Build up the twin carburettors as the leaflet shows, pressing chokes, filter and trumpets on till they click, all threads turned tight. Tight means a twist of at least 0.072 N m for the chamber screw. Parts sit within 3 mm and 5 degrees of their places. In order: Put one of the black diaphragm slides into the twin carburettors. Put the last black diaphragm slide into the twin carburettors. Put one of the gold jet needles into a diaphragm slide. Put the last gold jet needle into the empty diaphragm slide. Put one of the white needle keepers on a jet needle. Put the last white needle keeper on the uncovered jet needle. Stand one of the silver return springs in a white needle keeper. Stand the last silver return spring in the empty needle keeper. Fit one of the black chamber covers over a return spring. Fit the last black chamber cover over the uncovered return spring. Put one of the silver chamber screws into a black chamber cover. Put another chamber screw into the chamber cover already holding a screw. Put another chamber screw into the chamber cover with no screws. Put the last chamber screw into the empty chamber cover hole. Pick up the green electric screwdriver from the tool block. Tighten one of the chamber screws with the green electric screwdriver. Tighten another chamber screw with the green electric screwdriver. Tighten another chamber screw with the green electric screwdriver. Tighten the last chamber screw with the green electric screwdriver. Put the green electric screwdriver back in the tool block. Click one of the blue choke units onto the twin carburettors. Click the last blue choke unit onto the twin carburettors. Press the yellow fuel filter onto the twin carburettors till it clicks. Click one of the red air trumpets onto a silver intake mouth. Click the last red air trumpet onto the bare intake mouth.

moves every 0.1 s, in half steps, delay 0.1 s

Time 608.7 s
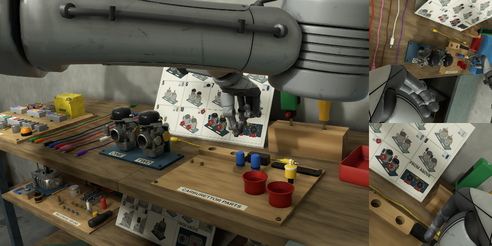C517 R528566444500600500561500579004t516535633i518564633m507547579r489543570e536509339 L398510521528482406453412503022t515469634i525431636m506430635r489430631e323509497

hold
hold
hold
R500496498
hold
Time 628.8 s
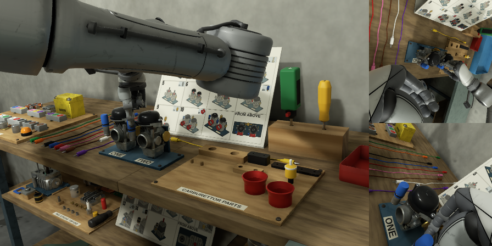C517 R460564477497600500496500600006t516534633i518563635m507549567r489547560e519517385 L397509521528482406453412503022t515469634i525431636m506430635r489430631e324509497

R499512496498500500500t503530489
R499504496t503530489
R499496496t503530489
R499494494t503530489i504472487
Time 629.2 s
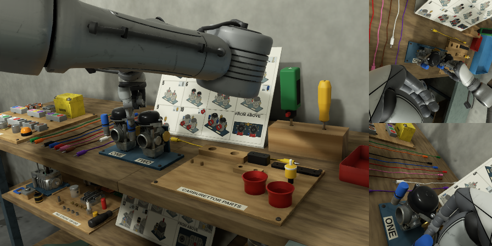C517 R460564477497600499496501600006t516533634i519563635m507549567r489547560e519517385 L397510521528482406453412503022t515469634i525431636m506430635r489430631e324509497

R499494494t503530488
Rt503530488
Rt503530488i505471486
Rt503530488
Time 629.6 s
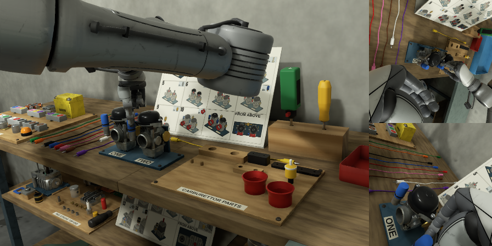C517 R460564477497600499496501600006t516534634i517564635m507548567r489547560e519517385 L397510521528482406453412503022t515469634i525431636m506430635r489430631e323509497

R499496496t501515495i502485494
R499498496t500499500i499500500
hold
Ri500501500
Rt500500499
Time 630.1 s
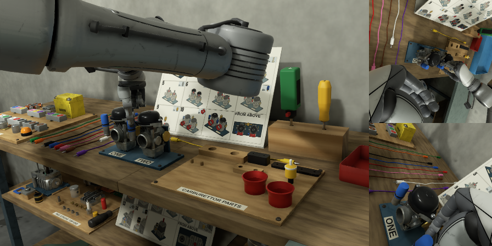C517 R460564477497600499496500600009t516532634i517566636m507548567r489547560e519517385 L397509521528482406453412503022t515469634i525431636m506430635r489430631e323509497

Rt500499500
Rt500495500i500504500m500500501
Ri499507499m500500502r500498505
Rt499497500m500499508
Rt500500501i500503500m500499505r500499506
